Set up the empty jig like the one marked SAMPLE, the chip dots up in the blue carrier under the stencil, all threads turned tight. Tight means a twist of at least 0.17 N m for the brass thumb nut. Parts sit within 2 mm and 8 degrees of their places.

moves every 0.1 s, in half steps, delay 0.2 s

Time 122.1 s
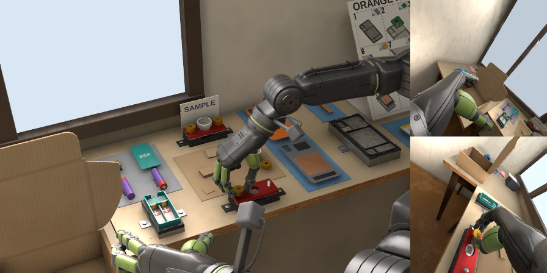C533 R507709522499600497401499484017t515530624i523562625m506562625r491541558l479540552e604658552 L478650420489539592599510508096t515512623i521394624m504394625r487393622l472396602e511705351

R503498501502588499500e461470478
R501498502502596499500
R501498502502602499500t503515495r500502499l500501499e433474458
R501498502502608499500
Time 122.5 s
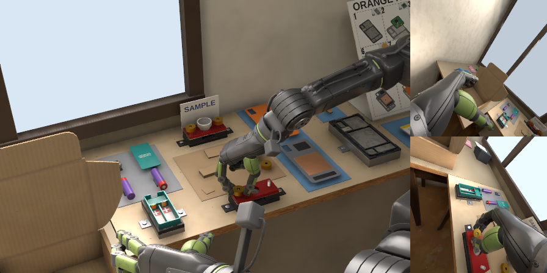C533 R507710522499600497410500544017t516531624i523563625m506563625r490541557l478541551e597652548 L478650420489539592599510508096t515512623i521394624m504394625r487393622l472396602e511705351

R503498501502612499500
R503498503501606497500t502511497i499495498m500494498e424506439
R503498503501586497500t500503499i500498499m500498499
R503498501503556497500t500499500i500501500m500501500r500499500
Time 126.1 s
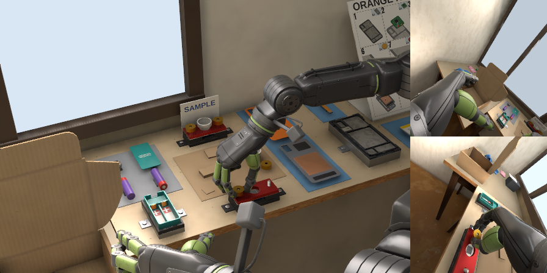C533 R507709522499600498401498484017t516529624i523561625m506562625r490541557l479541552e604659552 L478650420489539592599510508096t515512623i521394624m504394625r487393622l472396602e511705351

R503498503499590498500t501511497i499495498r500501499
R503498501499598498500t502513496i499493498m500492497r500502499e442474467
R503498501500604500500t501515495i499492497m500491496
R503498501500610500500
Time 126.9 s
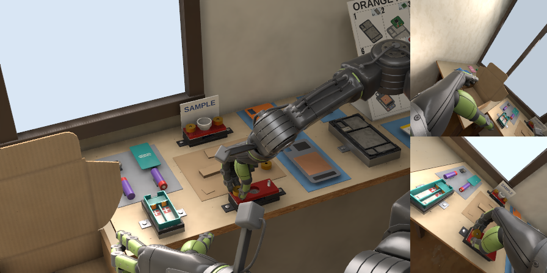C533 R507710522498600497461502592017t517530624i524561625m506562625r490543556l478542551e584652539 L478650420489539591599510508096t515512623i521394624m504394625r487393622l472396602e510705351

R504498501499528498500t500497500i500504500m500503500
Rt500496500i500504500m500504500
Ri500503500
Rt500499500i500503500m500503500r500499502l500499501
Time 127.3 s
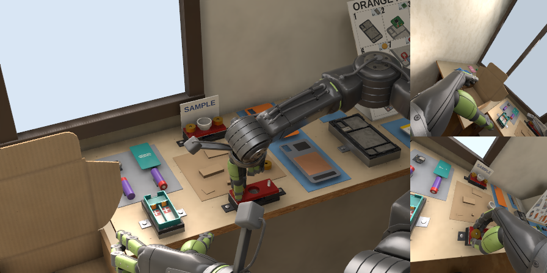C533 R507710522498600498505502600022t516527625i524564625m506564625r490543556l478542551e576654532 L478650420489539591599510508096t515512623i521394624m504394625r487393622l472396602e510705351

R503498501500494500500i499502500r500497503l500500503
R501498502500476500500t499500500i499502500r500499505l500499503
R501498502501454502500r500499504l501498506e528488526
R501498502501432502500l500499503
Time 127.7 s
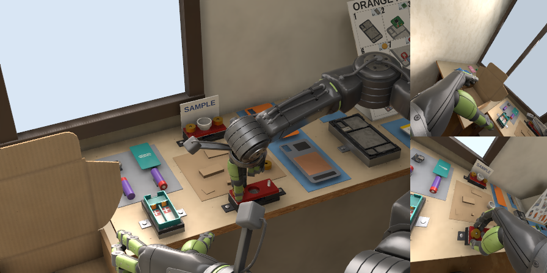C533 R507710522499600498504502600028t516525625i524568625m506568625r490542558l478541552e576654532 L478650420489539592599510508096t515512623i521394624m504394625r487393622l472396602e510705351

R503496501500414500500r500500502l500500503
R502498499500408500500r500500502l500500502e563494548
R502498499498408501500r500500502
R502500499498408501500r500500502
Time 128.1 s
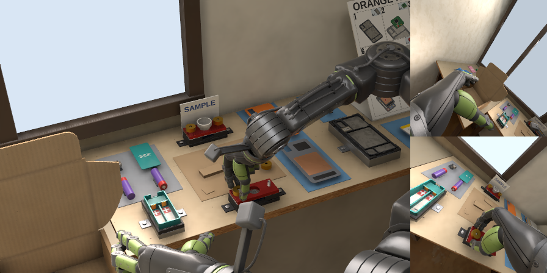C533 R507710522499600498450501587029t515525625i524569625m506569625r490541562l478540557e588652542 L478650420489539592599510508096t515512623i521394624m504394625r487393622l472396602e511705351

R500500500498406501500r500500502
R500498500500406500500r500500502l501500501e550516527
R501498502501408502500t500506500i500496500m500495500l501499501e536506517
R501500502499414503500
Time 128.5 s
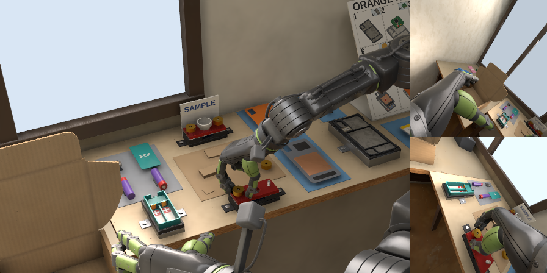C533 R507710521500600498410501543029t515524625i524569625m506569625r490541565l478540559e598654549 L478650420489539592599510508096t515512623i521394624m504394625r487393622l472396602e511705351

R501498502498420501500t500506500i500496500m500495500
R500498500498432501500t500501500i500496500m500499500
R500498500498446501500t500503499i500501500m500499499
R502500499500482500500t500510497i500498499m500496498r500500499l500501498
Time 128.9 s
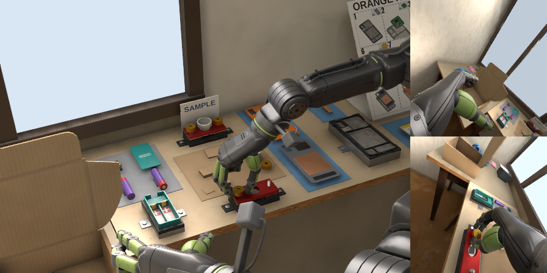C533 R507709522499600498403499475020t516529625i524565625m506564626r490541566l479539560e603660552 L478650420489539592599510508096t515512623i521394624m504394625r487393622l472396602e511705351

R503500501501520502500t500514496i499497499m500494498r500500497l501500497e507480502
R503498501501552502500t499511497m500496499l501500497
R501498502500570500500t500512496m500494498r500500497l501500497e501464497
R501498502500578500500r500500497
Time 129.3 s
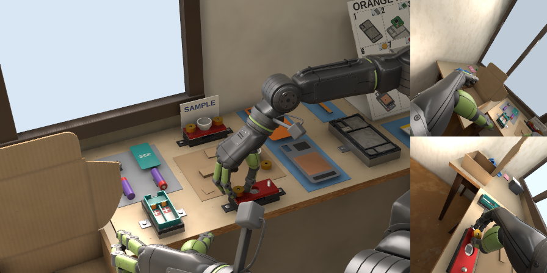C533 R507709522499600498404498472018t515530624i523563625m506564625r490541564l479539558e604657552 L478650420489539592599510508096t515512623i521394624m504394625r487393622l472396602e511705351

R501498502500582500500t503511497i500497499r500500497l500500498
R501498502500586500500t504512497r500500497l500500498
R501498502500592500500t504511497l500500498
R501498504500594500500r500501497l500501498e439486464
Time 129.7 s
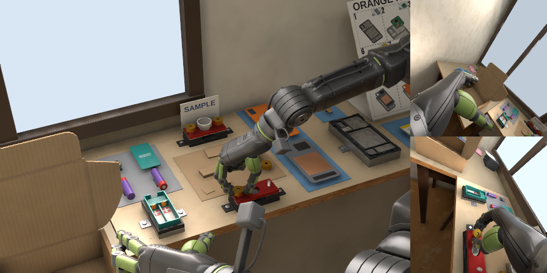C533 R507710521499600498404499528018t513531624i524563625m507564625r490540560l479539555e600652549 L478650420489539592599510508096t515512623i521394624m504394625r487393622l472396602e511705351

R501498504500594500500t505513497i499496499m499492497l500501498
R501498502500594500500t506515496i498494498e430492450
R500498500498594501500t506517495i498493498r499501499l500501499
R501498502499590498500t504511497i499496499m500496499
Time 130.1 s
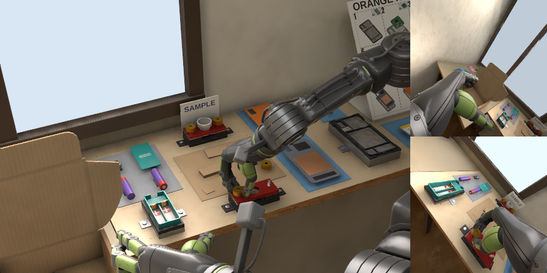C533 R508710522499600498437501577017t513530624i524564625m506562625r490541557l479540552e590650543 L478650420489539592599510508096t515512623i521394624m504394625r487393622l472396602e511705351

R500498500499572498500t502502500i500499500m500501500r500500501
R500498500500544500500t502498500i501502500m500503500r501499501l500499501
R500500500498498501500t503496500i501504500m500505500
R501502502497456499500t502496500i500504500m500505500
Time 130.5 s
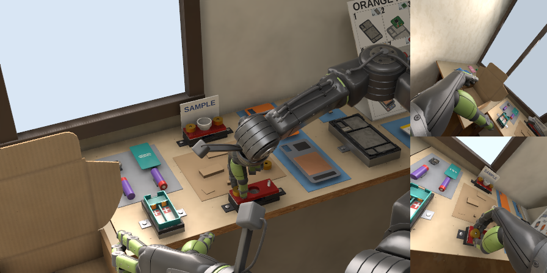C533 R508710522499600499494501600016t510531624i524564625m506561624r490542557l478541551e578652533 L478650420489539592599510508096t515512623i521394624m504394625r487393622l472396602e511705351

R501500502498422501500i500502500e550502546
R502500499500402500500t501498500m500503500r500500502l501500502
R502500499500392500500t502499500i500501500m500502501r499500504l501499504
R502498499498392501500t502505500i500497500m500497501r499499508l500499507
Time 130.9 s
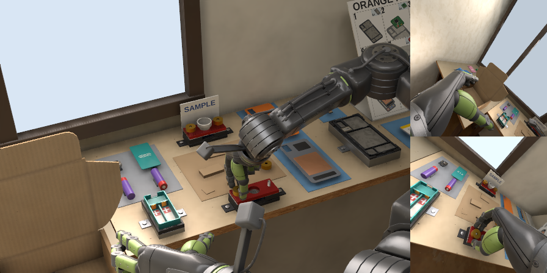C533 R507710522499600498460501592026t513526624i524568625m506567624r491541558l478540552e586652541 L478650420489539592599510508096t515512623i521394624m504394625r487393622l472396602e510705351

R502498499498392501500
R500498500499398503500i500496500m500495500r500500504l500500503e557504529
R500498500499418503500t500503500i500496500m500496500
R500496500499448503500t500499500i500498500m500499500
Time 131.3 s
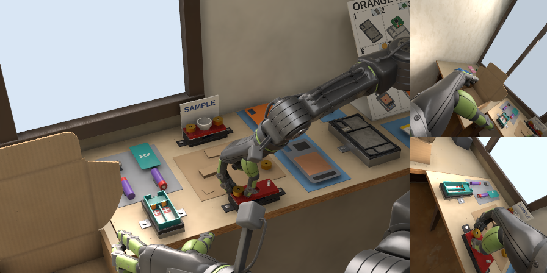C533 R507710522500600498411501546022t515529624i524566625m506566625r490540565l478539559e598655549 L478650420489539592599510508096t515512623i521394624m504394625r487393622l472396602e511705351

R500498500498494501500t500506498i499499499m500498498r500500499l501500499
R502500499498538501500t501513496i499496498m500495497r500500497l501500497
R502498499500572500500t501518495i499494499m500492497
R501498502500594500500t502516495r500500497l501500497
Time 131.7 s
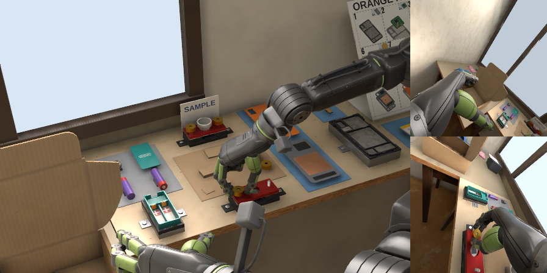C533 R507710522499600498401499514019t515530624i524564625m506564625r490540566l479539559e602655551 L478650420489539592599510508096t515512623i521394624m504394625r487393622l472396602e510705351

R501498502500606500500i499494498r500500497l501500497
R501498502500608500500t506515496i498494498m500491497r500500497
R501496504500612500500t508515496r500500497l500500498e418492441
R500496500500606500500t510515496i498493498m499494497r500500497l500500498
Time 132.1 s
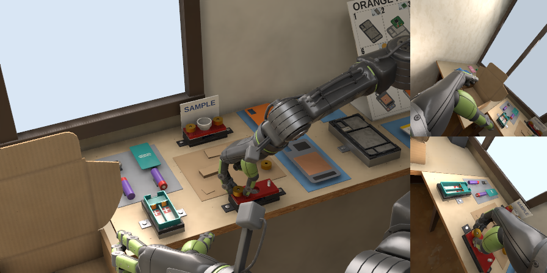C533 R508710522499600497432501574016t510532623i525563625m506563625r490540561l480539555e589653543 L478650420489539592599510508096t515512623i521394624m504394625r487393622l472396602e510705351

R499496498502588499500
R497498499499564498500t512515496m500498500r500501498l500501498
R498498501499536498500
hold
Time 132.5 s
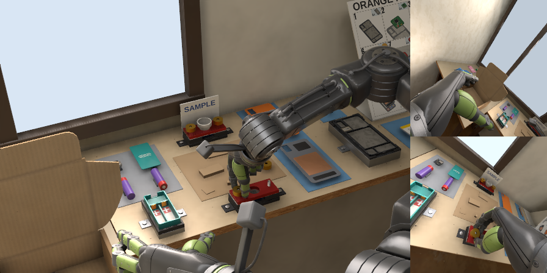C533 R508710522498600498495502600014t509533623i524564625m506560624r491540558l479539553e577655533 L478650420489539592599510508096t515512623i521394624m504394625r487393622l472396602e511705351

Rt513514495i498492497m500497498r499501499l500501499
hold
Rt510510497i499494498m500499499
Rt503503500i500498500m500500501r501500500
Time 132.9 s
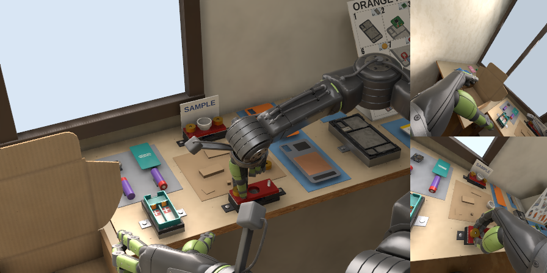C533 R508710522499600498505502600014t510533623i523564625m506559624r490541557l479541551e576655532 L478650420489539592599510508096t515512623i521394624m504394625r487393622l472396602e511705351

Rt499499500i500501500m500501501l500499501
Rt500497500i500503500m500503500
Rt501496500i500505500m500506500
Rt504492500i500507500m500510500r499499504l501499503
Rt506492501i500503501m500509501
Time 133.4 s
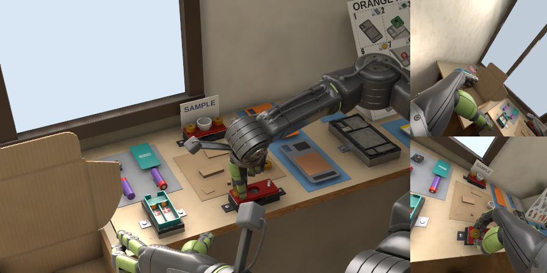C533 R508710522499600498505502600020t509530623i523566625m506562624r491541557l478540552e576655532 L478650420489539592599510508096t515512623i521394624m504394625r487393622l472396602e511705351

Rt504495501m500505501r499501505l500499506
R503496501t502499501i500499500r500500505l500500504
R503486503m500499500r500500504
R504476505500496500500l501500502
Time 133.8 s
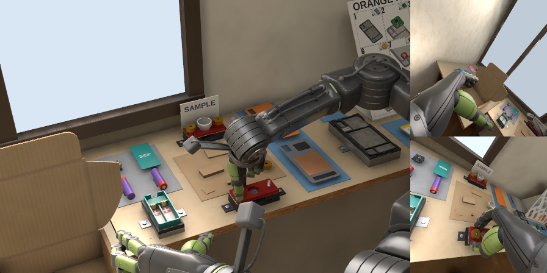C533 R507710522499600498505502600034t514522624i523571626m506572625r490541562l479539557e575655532 L478650420489539592599510508096t515512623i521394624m504394625r487393622l472396602e510705351

R508478510500484500500r500500502
R512484517500474500500r500500501l500500501e527478523
R515486525500468500500e538480531
R517488526500466500500
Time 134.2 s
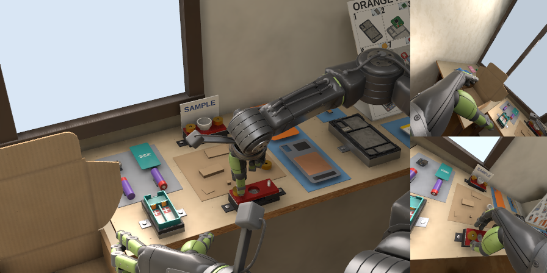C533 R509706524499600498494502600033t514523625i523570625m506571625r490540566l479539559e579652535 L478650420489539592599510508096t515512623i521394624m504394625r487393622l472396602e510705351

R515492525500464500500
R511496519498464501500
R510498518498464501500
R513498521501464502500
